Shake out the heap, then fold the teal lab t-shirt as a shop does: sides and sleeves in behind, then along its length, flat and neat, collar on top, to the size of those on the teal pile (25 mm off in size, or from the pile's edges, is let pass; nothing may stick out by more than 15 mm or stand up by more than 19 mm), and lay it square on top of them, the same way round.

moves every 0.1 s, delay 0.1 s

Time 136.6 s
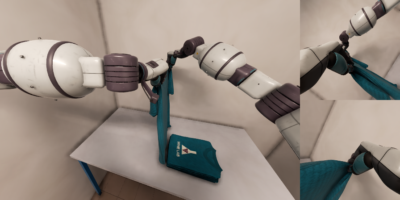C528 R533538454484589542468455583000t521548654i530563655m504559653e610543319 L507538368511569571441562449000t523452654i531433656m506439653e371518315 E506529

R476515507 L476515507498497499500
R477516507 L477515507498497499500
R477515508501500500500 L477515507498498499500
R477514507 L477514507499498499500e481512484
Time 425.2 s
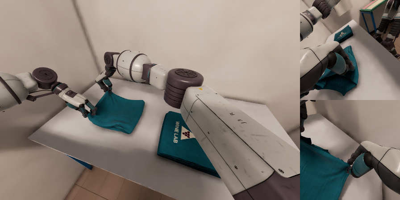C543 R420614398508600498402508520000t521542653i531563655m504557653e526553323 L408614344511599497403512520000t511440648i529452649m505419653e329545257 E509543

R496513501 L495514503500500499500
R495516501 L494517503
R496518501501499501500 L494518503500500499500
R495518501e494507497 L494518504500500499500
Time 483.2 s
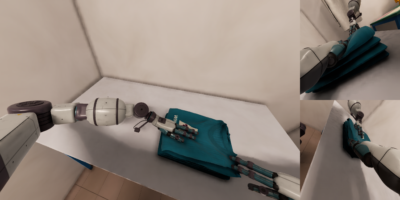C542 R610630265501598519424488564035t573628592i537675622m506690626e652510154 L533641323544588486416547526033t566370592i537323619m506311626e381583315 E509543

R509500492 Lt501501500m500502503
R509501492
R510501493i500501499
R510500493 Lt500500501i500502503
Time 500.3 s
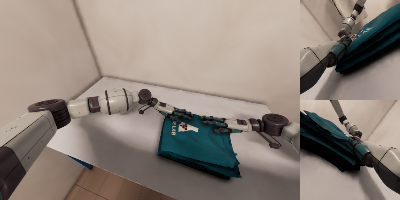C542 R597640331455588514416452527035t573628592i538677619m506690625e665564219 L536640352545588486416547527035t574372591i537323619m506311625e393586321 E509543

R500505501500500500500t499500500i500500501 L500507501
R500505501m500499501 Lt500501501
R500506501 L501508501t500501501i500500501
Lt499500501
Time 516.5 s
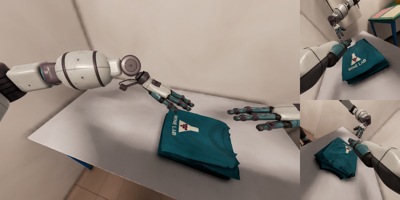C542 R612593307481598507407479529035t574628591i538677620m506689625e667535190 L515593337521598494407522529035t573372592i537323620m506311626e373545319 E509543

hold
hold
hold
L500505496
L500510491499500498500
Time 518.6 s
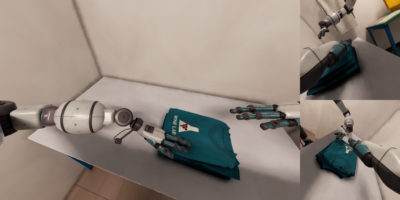C543 R613591307482598506406481529035t574628591i538677620m506689625e667535190 L515632303543589486415545527035t573372592i537323620m506311626e362573304 E509543

L500509499
hold
hold
L500500500
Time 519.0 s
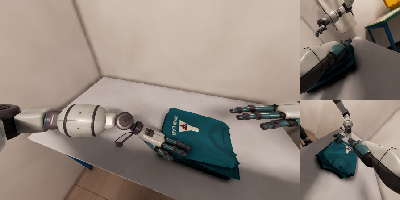C543 R613591307482598506406481529035t574628591i538677620m506689625e667535190 L515636303543589486415545527035t573372592i537323620m506311626e363576303 E509543

L500501500
L500503500
L500506500
L500507500
L500507500
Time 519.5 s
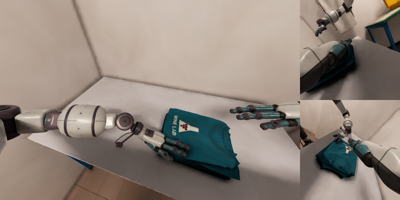C543 R612591307482598506406481529035t574628591i538677620m506689625e667535190 L515638303543589486415545527035t573372592i537323620m506310626e363577303 E509543

L500507500
L500508500
L500508500
L500507500
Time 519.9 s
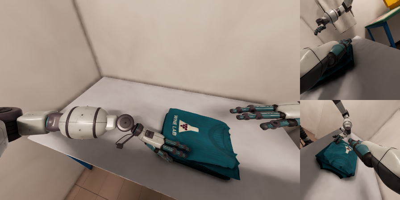C543 R612591307482598506406481529035t574628591i538677620m506689625e667535190 L515640303543589486415545527036t573372592i537323619m506309624e363579302 E509543

L500506500m500503503
L500506500m500504505
L500507500i501501502
L500507500m500505507
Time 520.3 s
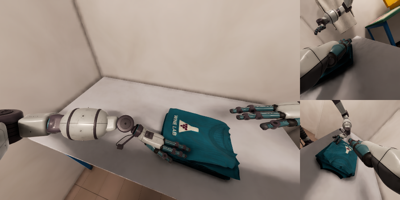C543 R613591307482598506406481529035t574628591i538677620m506689625e667535190 L516642303544589486416547527038t573372592i537321618m506307622e363581301 E509543

L500507500i501503503m500507508
L500507500i500502503m500508509
L500507500i500503503m500509510
L499508500i500505505m500510511
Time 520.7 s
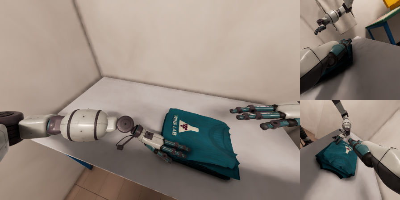C543 R613591307482598506406481529035t574628591i538677620m506689625e667535190 L516643303546588486416548527039t573372592i538320616m506306621e363582300 E509543

L499508500i500506506m500511512
L499509501i500506507m500512513
L499509501i500507507m500512514
Li500507508m500513515
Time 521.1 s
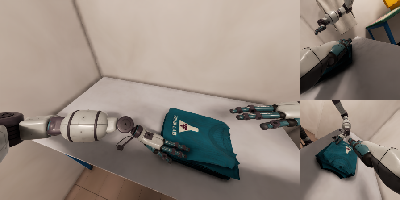C542 R613591307482598506406481529035t574628591i538677620m506689625e667535190 L516643303546587486417549526038t573372592i538320616m506307621e363583300 E509543

L499509501i500508509m500514516
L498510501m500515516
Li499508510m500516517
Lm500517517
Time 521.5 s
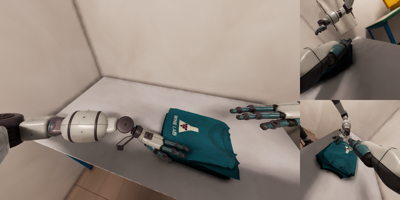C542 R613591307482598506406481529035t574628591i538677620m506689625e667535190 L516643303547587486417549526038t573372592i538321617m506307621e363584299 E509543

Li499509510m500517518
Li499509510m500518518
Li500510510m500518518
Lm500519519
Li500510510
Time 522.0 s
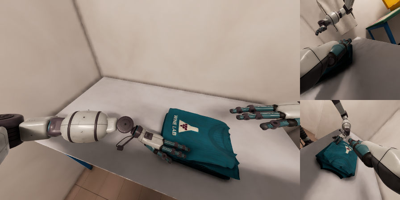C542 R612591307482598506406481529035t574628591i538677620m506689625e667535190 L516643303548587486417550526037t573372592i538322618m506308623e362584299 E509543

L498511501m500520519
Li500510510
Lm501520520
Li500509510m501520519
Lm501521520
L498509501
L498505501501500508500i499510510m501522520
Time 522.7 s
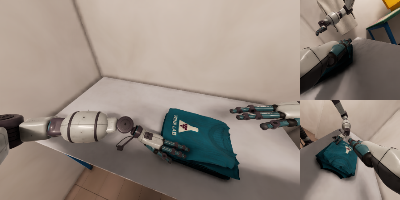C542 R612591307482598506406481529035t574628591i538677620m506689625e667535190 L516643303548586486418550526036t573372592i538322619m506309624e362584299 E509543

L498499501
L498493501502500509500
L499487501i500506506
L500483501501500508500i500503503m500516514e505473518
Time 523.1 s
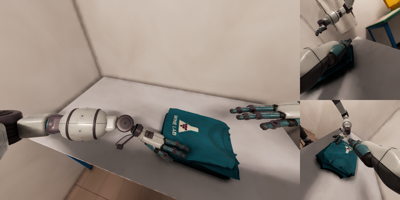C542 R612591307482598506406481529035t574628591i538677620m506689625e667535190 L516639302545588486416547526030t573372592i537329626m506316631e362581301 E509543

L506483499i500499500m500511510e509477519
L515486497i500494495m500506505e515483521
L522491495i500493493m500502501e520490522
L524493494i500495494m500498499
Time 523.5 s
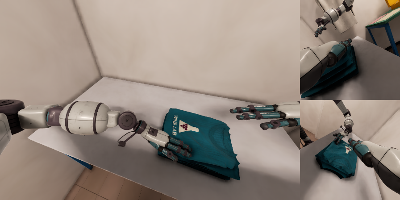C543 R613591307482598506406481529035t574628591i538677620m506689625e667535190 L520633301540591487413542526025t573372592i537327624m507327642e366574307 E509543

L524497493i500497496m500496497
L525501493t501500500m500492493
L523506493m500490491
L521509494t499499500m500489489e522503514
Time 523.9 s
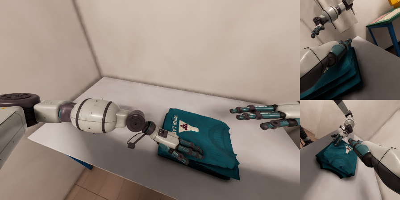C543 R612591307482598506406481529035t574628591i538677620m506689625e667535190 L530632299539591487413541527031t574373592i538323620m507321636e375573315 E509543

L516513496m500492491
L509517497
L503518498
L500515499t501500500
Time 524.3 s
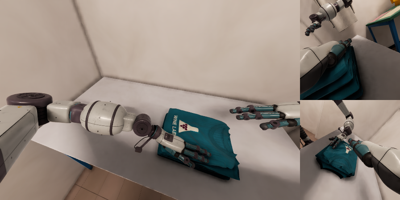C543 R612591307482598506406481529035t574628591i538677620m506689625e667535190 L535638297539591487413541527035t573372592i538323619m507311626e382575319 E509543

L500510500
L500506500
L500504500t497499500i501502502m499503504
Lt496499500i501503503m499503505
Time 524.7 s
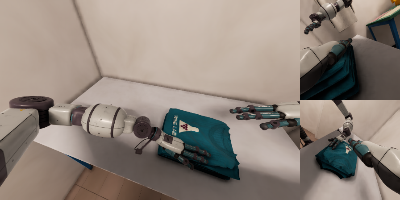C543 R613591307482598506406481529035t574628591i538677620m506689625e667535190 L536641297541590487414543526038t575373592i537321617m507308622e382579318 E509543

Lm499504506
Lt499500500i501503504m500505506
Lt499499500m500504505
Lt501500500i500503504m500505505
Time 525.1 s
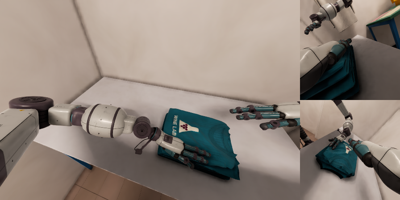C543 R613591307482598506406481529035t574628591i538677620m506689625e667535190 L536641297541590487414543526037t573372591i538321618m506308623e382579317 E509543

L500506500i500504504m500506507
L499507500t500501500
L499508500t499500500i501504504m500507507
L499508500i501504505m500507508
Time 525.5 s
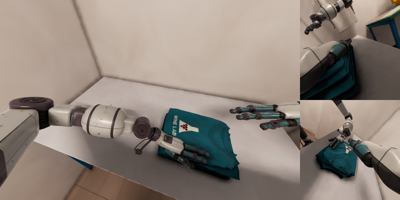C543 R613591307482598506406481529035t574628591i538677620m506689625e667535190 L536641297542590486414544526037t573372592i537322618m506308623e382579317 E509543

L499508500m500508509
L499509500i501505506m500509509
Lm500509510
L499509501m500510510
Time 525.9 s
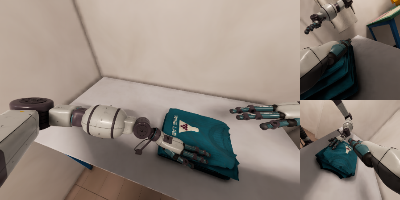C542 R613591307482598506406481529035t574628591i538677620m506689625e667535190 L536641297542590486414544526037t572372592i538321618m506308623e382580317 E509543

L498510501i501506506m500510511
Li501506507
Lm500511512
hold
Li500507507m500512513
Lt501500500i500507507m500512513
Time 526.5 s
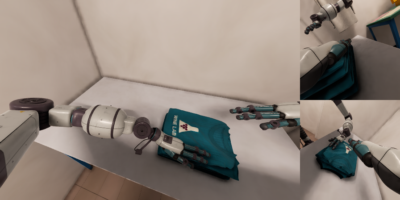C542 R613591307482598506406481529035t574628591i538677620m506689625e667535190 L536641297542590486414544526037t572372592i538322618m506308623e382580317 E509543

Li500507507m500513514
Li501507508
Lm500513514
Lm500514514
Lt499500500
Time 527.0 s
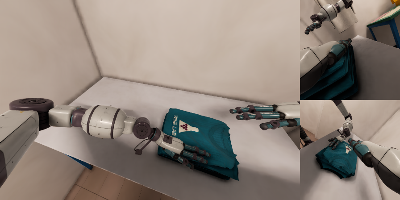C542 R613591307482598506406481529035t574628591i538677620m506689625e667535190 L536641297542590486414545526036t573372592i538322619m506309624e382580317 E509543

L498510501m501514515
L498510501
Lm501514515
Li500507508m500515514
Lm500515514
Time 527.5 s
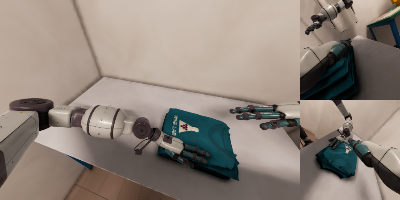C542 R613591307482598506406481529035t574628591i538677620m506689625e667535190 L536641297543589486414545526036t572372592i538323619m506309625e382581317 E509543

Li500507507
hold
hold
L497503501
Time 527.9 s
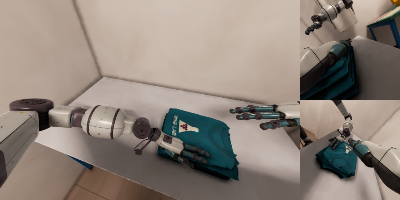C542 R613591307482598506406481529035t574628591i538677620m506689625e667535190 L536641297543589486415545526035t572372592i538323620m506310625e382581316 E509543

L497494501501501504500t499500501
L497482501t498499501i500505506
L496472503i500502503e498476508
L490466513502501504500t500499500i500498498m501505505
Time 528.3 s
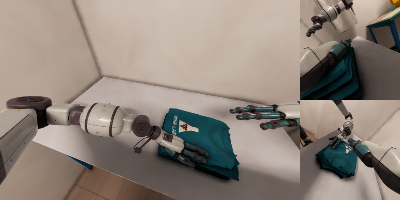C543 R612591307482598506406481529035t574628591i538677620m506689625e667535190 L535636297541590486414543527027t571372592i538328626m506320636e381578317 E509543

L485466523502501505500t501500499i500495495m500497498
L481469529502500505500t501500499i500495494m500490491
L481470530501500506500i500498498m500490490
L480470531501500506500t497499501m500492491e489474499
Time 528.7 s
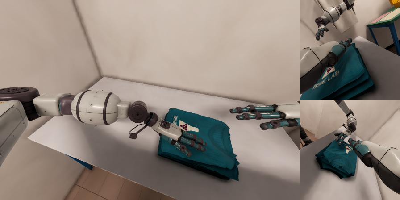C543 R612591307482598506406481529035t574628591i538677620m506689625e667535190 L529622306536593489412537528032t574373592i538324621m507317633e377568318 E509543

L481470531502500506500t500500501i500499499e490474499
L481470531502500506500e492475499
L482469531502500507500t502501499e496475501
L482470531502500507500t500500499e496476501
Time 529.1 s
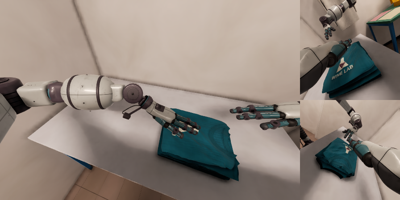C543 R613591307482598506406481529035t574628591i538677620m506689625e667535190 L521609319528596491409529529035t573373592i538323620m507311626e372558317 E509543

L483470530502500507500t499499500e499476502
L484472528502500507500
L486474525502500506500
L489480519501500505500
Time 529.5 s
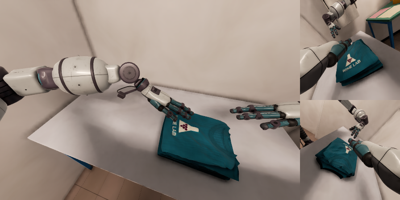C543 R612591307482598506406481529035t574628591i538677620m506689625e667535190 L513597331519598494407520530035t573372592i538323620m507311626e371548317 E509543

L492486514501500504500
L496494507
hold
L500500501
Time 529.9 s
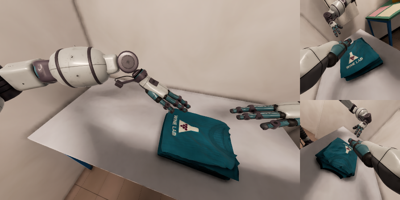C543 R612591307482598506406481529035t574628591i538677620m506689625e667535190 L510592336515599495406516530035t573372592i538323620m507311626e371544318 E509543

hold
L500501500
L503505499499500499500
L507511498499500498500
L512517497499500496500e503510502
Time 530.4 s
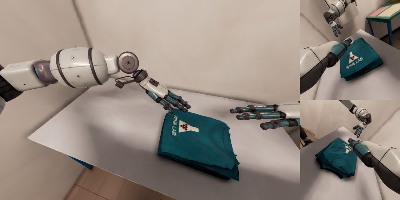C543 R613591307482598506406481529035t574628591i538677620m506689625e667535190 L511593336516599494406517530035t573372592i538323620m507311626e371545318 E509543

L515523496499500495500
L518528496498499494500
L520530495498499493500
L521531495498500493500e509526503
